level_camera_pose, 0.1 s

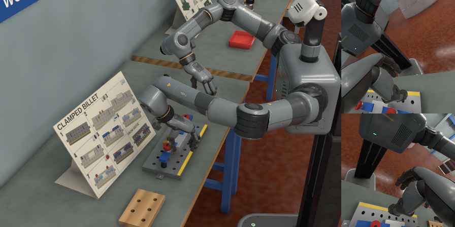R 116 952 1537, 0 100 -1, 80 -1 -60, 52, tips 16 12 124, 27 81 124, 6 81 124, -16 81 121. L 36 1020 1292, -1 100 0, -99 -1 -15, 46, tips 17 -15 123, 26 -78 124, 6 -78 125, -15 -78 121. Camera 2025, 0 56 83, 100 1 0
R529738634500600499580499440052t500500500i500500500m500500500r500500500 L509755573499600500401499485046t500500500i500500500m500500500r500500500

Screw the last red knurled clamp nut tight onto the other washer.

done
